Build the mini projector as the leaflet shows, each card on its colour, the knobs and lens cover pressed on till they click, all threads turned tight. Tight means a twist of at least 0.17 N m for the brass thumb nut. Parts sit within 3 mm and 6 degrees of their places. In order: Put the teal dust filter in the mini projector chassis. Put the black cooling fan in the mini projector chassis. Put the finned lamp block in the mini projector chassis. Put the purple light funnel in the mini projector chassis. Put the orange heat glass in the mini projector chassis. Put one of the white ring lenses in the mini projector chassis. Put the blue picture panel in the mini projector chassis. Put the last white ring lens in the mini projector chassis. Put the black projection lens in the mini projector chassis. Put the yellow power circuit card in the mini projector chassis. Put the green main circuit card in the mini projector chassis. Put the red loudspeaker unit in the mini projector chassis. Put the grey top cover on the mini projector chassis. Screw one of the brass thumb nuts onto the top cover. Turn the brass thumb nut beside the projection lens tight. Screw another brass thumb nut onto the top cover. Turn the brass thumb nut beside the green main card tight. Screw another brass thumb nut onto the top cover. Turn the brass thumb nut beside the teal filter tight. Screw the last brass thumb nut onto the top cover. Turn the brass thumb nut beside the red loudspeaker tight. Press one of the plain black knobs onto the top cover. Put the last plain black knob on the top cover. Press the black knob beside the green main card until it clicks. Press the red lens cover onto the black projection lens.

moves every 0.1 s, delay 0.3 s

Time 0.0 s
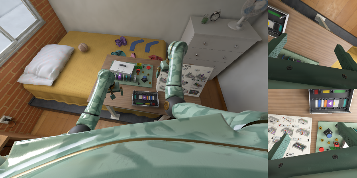C560 R555635354500600500401500488110e543598285 L463656327500600500401500487110e445605257 E492560

hold
R501500500
R505501499500498498500
R513503499501495495500
R523505499501491491500
R532506498501488488500e505505494 L500499499
R540506497501485485500e505506492
R548504496500481481500e508507490
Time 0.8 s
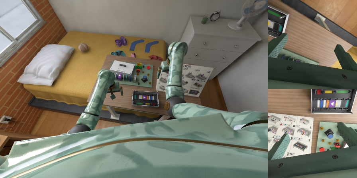C560 R557636354503600501401503484110e544598284 L463656327500600500401500487110e445605257 E492560

R556502496498477477500e511508488
R562498496496474474500e513508487
R566493496493472471500e514509485
R569486497490469467500e516509483
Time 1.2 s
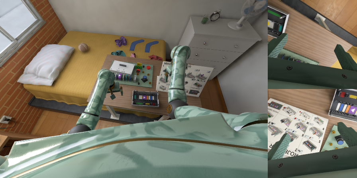C560 R573638353524597504410524464110e547601281 L463656327500600500401500487110e446605257 E492560

R568479498486467464500e517510480
R565471499482465461500e519509478
R560464501478465457500e520509477
R553457504474465454500e521507476
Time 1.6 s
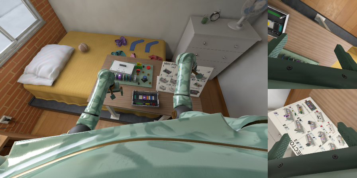C560 R601636351558581512448548430110e553604275 L462656327500600500401500487110e445605257 E492560

R543453507470466452500e521506475
R531451510467467449500e522505474
R517453512465469447500e523504473
R504456514464471444500e524502472
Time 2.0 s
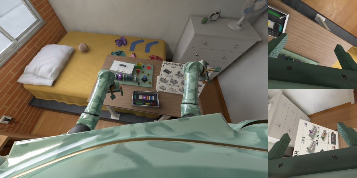C560 R626622352585543529516531406110e561608266 L463656327500600500401500487110e445605257 E492560

R492461516463472441500e525499473
R481464520464473437500e531496475
R472466523464474430500e541491479
R465476522466475427500e547486482
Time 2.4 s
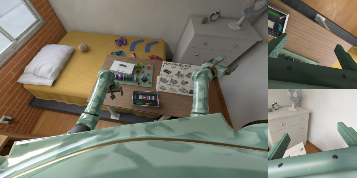C560 R634602357582500558552455427110e571609255 L462656327500600500401500487110e445605257 E492560

R461490518468475426500e548482485
R460507512469475427500e547479487
R465522504471476430500e544476489
R472533496473476433500e542473491
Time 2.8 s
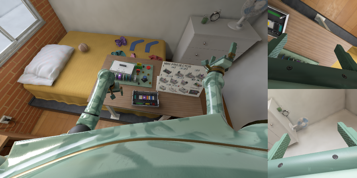C560 R624589366541478589493403479110e586606247 L463656327500600500401500487110e445605257 E492560

R481537489476476438500e538473493
R491540484477477442500e534474496
R500539481478478448500e529475498
R507535479480479454500e524476499
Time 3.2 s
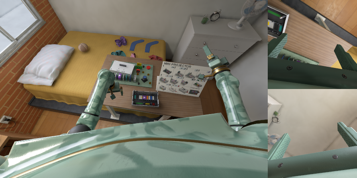C560 R609597369495503600414450497110e603597242 L463656327500600500401500487110e445605257 E492560

R511530479483481460500e520478500
R514525480485484466500e517481501
R515519482487486473500e513485501
R513513485489489479500e510488501
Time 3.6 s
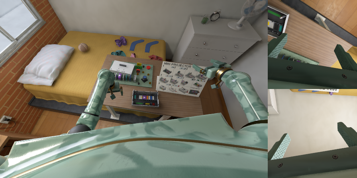C560 R608613361482544588406519471110e614587240 L463656327500600500401500487110e445605257 E492560

R510508489492492485500e507491501
R506505494495495490500
R503502497
hold
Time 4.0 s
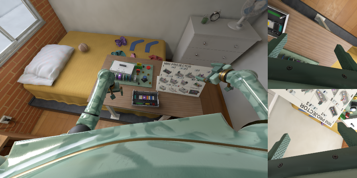C560 R614622354488566574429547447110e620581240 L462656327500600500401500487110e445605257 E492560

hold
hold
hold
hold
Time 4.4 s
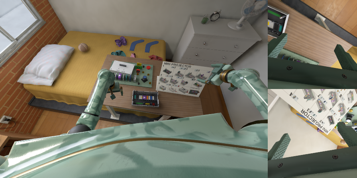C560 R616623352491570571436551442110e621579241 L463656327500600500401500487110e445605257 E492560

R499499500
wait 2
R490500497490502500500 L488498500500499500460
R480500493479504500500 L475496501500497500460
R475499491472505500500 L460494502500495500460
R474499490470506500500 L450493503500494500460
R475499489469506499500 L442492502500493500462
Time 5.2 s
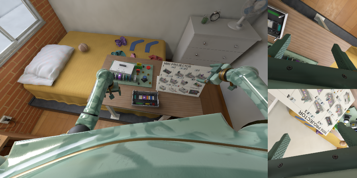C560 R613623352492576564435545439110e622578243 L459656327499600500401499486080e444606257 E492560

R476497488469506498500 L439491502500492500500
R478496489472506498500 L438491502500492500500e470497503
R480496491476505498500 L437490502500492500500
R487497495485503498500 L436490502500492500500
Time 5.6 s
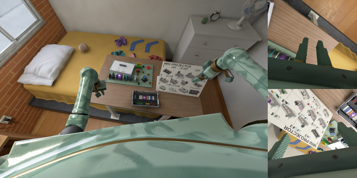C560 R602623347496596528429517432110e626569260 L438653328500600500403500477020e437606256 E492560

L437490502500493500500
L438491501500493500500
L438490501500492501500
L438490502500492501500
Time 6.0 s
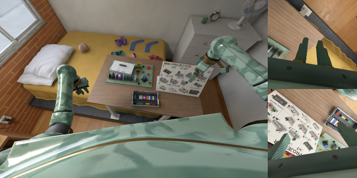C560 R596622344500600500425500434110e620569275 L412649329500600500406500466020e425604258 E492560

L439491503500492500500
L446492502500493500500
L454492501501494501500
L465494500501496501500
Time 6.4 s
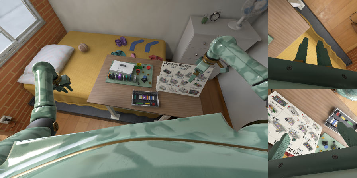C560 R596622344500600500425500434110e620569276 L385645330500600500410500456020e412598263 E492560

L474495500500497501500
L486497500
hold
L500500500
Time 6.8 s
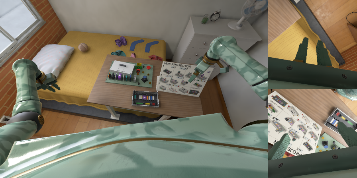C560 R596622344500600500425500434110e620569276 L368642331501600500414500449020e402590267 E492560

hold
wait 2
B500500497
B502498489
B504496476
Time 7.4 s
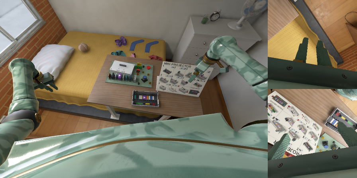C560 R596622344500600500425500434110e620569276 L365642331500600500415500448020e400588268 E492560

B506493463
L502499501500500500500 B508491452
B510489442
B511488434
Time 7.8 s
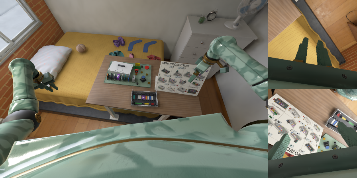C560 R596622344500600500425500434110e620569276 L366642331500600500415500448020e401589268 E492560

B512487428
R500499499 B512486423
B512486420
B513486420
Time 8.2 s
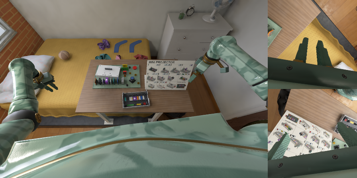C560 R596622344500600500425500434110e620569276 L365642331500600500415500448020e400589267 E492560

L500499499 B513486423
B512487428
B510488434
B509490444
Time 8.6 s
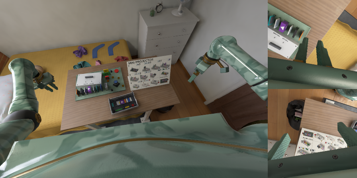C560 R596622344500600500425500434110e620569276 L365642331500600500415500448020e400589268 E492560

B508491453
B506493464
B504496476
hold
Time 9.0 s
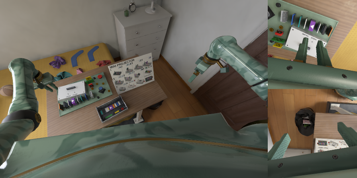C560 R596622344500600500425500434110e620569276 L365642331500600500415500448020e400588267 E492560

hold
hold
hold
hold
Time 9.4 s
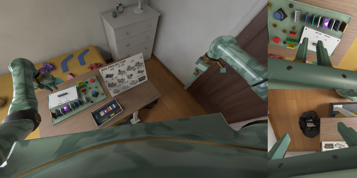C560 R596622344500600500425500434110e619569275 L365642331500600500415500448020e399588267 E492560

hold
hold
hold
hold
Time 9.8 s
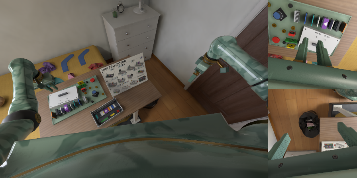C560 R596622344500600500425500434110e620569276 L365642331500600500415500448020e400588268 E492560

R500502500 L500502500
R500507500e503500501 L500506500e501507501
R500512500e505503502 L500512500e502515501
R500517499e505509502 L501517499e503521501
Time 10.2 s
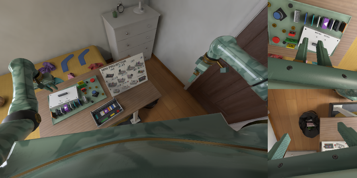C560 R596622344500600500425500434110e620569276 L365642331500600500415500448020e400588268 E492560

R500520499e504513501 L500521499e502522501
R500526499e502517501 L500526500e502522501
R501526500e501518501 L500527500e502522501
R501524500e502517501 L500524500e502522501
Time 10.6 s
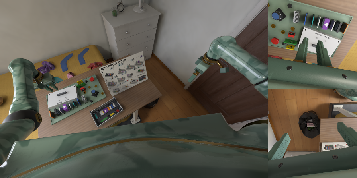C560 R596622344500600500425500434110e621566276 L365642331500600500415500448020e400589268 E492560

R500521500e502517501 L500521500e501522501
R500520500e502518501 L500520500e501522501
R500520499e502518501 L500520499e501523501
R500521499e502518501 L500521499e501523501
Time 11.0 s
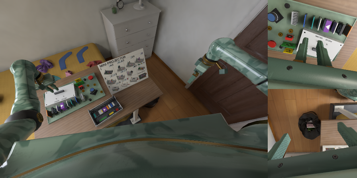C560 R596624344500600500425500434110e622565276 L365644331500600500415500448020e401589268 E492560

R500519500e501518501 L500520500e501522501
R500520500e501519501 L500521500e501522501
R500520500e501518501 L500520500e501522501
R500521499e501518501 L500521499e502522501
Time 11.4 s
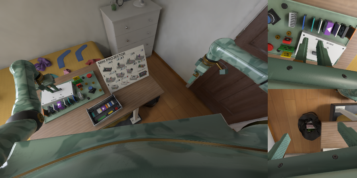C560 R596624343500600500425500434110e623563276 L365644330500600500415500448020e402590268 E492560

R500520499e501517501 L500520499e502522501
R500519500e502517501 L500519500e501522501
R500519500e502517502 L500519500e501523502
R500521500e502519501 L500521500e502524502
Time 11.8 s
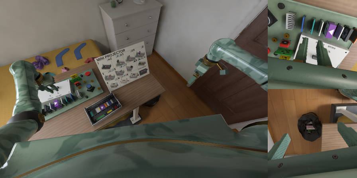C560 R596624342500600500425500434110e623562276 L365644329500600500415500448020e403590267 E492560

R500522499e501519501 L500522500e502524502
R500521500e501518501 L500520500e502523502
R500519500e502517502 L500519500e502523502
R500520500e502518502 L500520499e503524502
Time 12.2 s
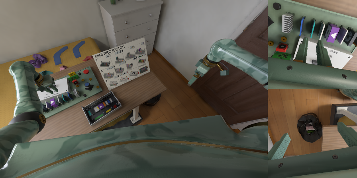C560 R596624341500600500425500434110e624561275 L366644328500600500415500448020e403591267 E492560

R500519499e502517501 L500519499e503524502
R500514499e503515501 L500515500e504523503
R500509500e503510501 L500509500e505518504
R500504500 Le504509503
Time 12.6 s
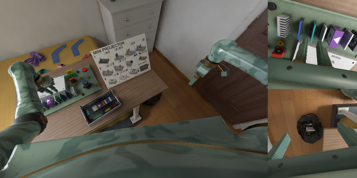C560 R596624340500600500425500434110e625559274 L366643327500600500415500448020e405592266 E492560

hold
hold
hold
hold
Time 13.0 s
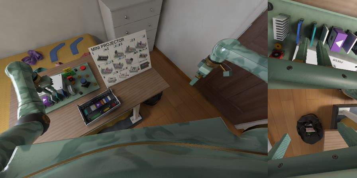C560 R597622338500600500425500434110e626557273 L366641325500600500415500448020e406593266 E492560

L501502501500512500500
L501502501500525500500
L500501500500532500500
L500500500500535500500
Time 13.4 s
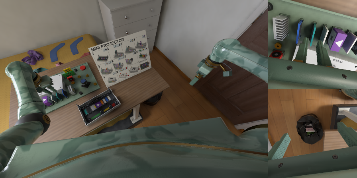C560 R597622338500600500425500434110e626557273 L366641326500600500415500448020e406593266 E492560

L500500500500536500500
L500500500500536500500
L500500500501536500500
L500499500501537500500
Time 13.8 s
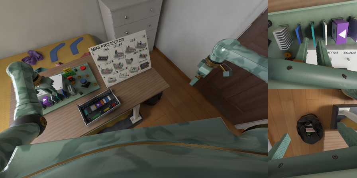C560 R597622338500600500425500434110e626557273 L366642326500600500401500488020e403592264 E492560

L500499500500537500500
L500500500500536500500
L500500500500536500500
L500500499500537500500
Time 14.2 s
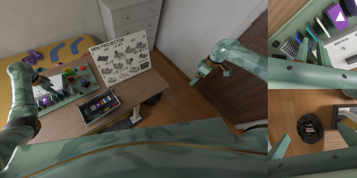C560 R597622338500600500425500434110e626557273 L366642326500600500408500540020e400591262 E492560

L500500499500536500500
L500500499501536500500
L500500500501536500500
L500500500500536500500
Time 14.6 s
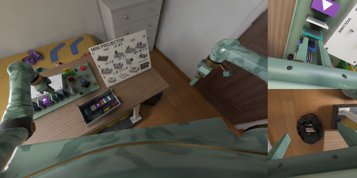C560 R597622338500600500425500434110e626557273 L366642326500600500441500581020e396590261 E492560

L500499500500536500500
L500499500500537500500
L500500499500537500500
L500500500500536500500
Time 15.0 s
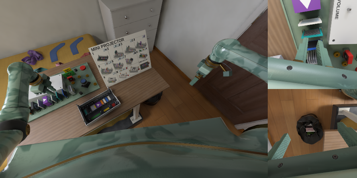C560 R597622338500600500425500434110e626557273 L366642326500600500490500599020e393588259 E492560

L500500500500536500500
L500499500500537500500
L500499499501536500500
L500499499501534500500
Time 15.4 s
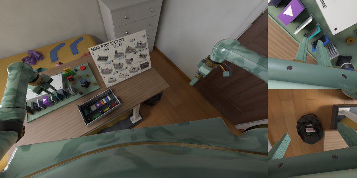C560 R597622338500600500425500434110e626557273 L366642326499600500542500591020e391587258 E492560

L500500499500522499500
L500500500
L500500500500501500500
hold
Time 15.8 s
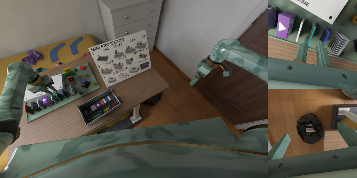C560 R597622338500600500425500434110e626557273 L366642326499600500582500558020e389585257 E492560

L499502500
L498513499
L498524498
L499527498
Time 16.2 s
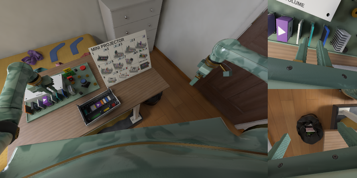C560 R597622338500600500425500434110e626557273 L366642326500600500586500551020e389585257 E492560

L500522499500500501500
L500513500
hold
L500500500500500500500
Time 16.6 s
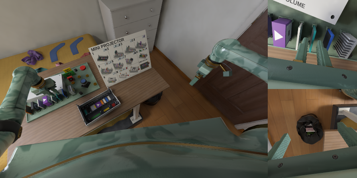C560 R597622338500600500425500434110e626557273 L366650326500600500586500552020e390586258 E492560

L500499500500500500480
hold
hold
hold
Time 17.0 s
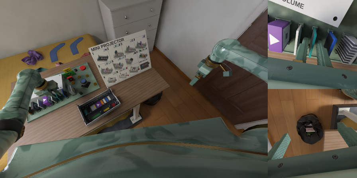C560 R597622338500600500425500434110e626557273 L366654326499600500586501552020e391586259 E492560

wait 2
L500489499
L501476499e497500495
L504464497e496500492
L510460494e494500489
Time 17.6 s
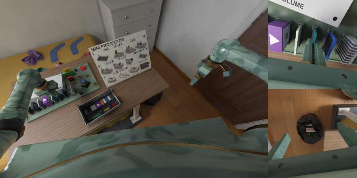C560 R597622338500600500425500434110e626557273 L366653326499600500586501552003e391586259 E492560

L522464488499499500500
L534474482499498499500
L542484478499498499500
L546491476499498499500
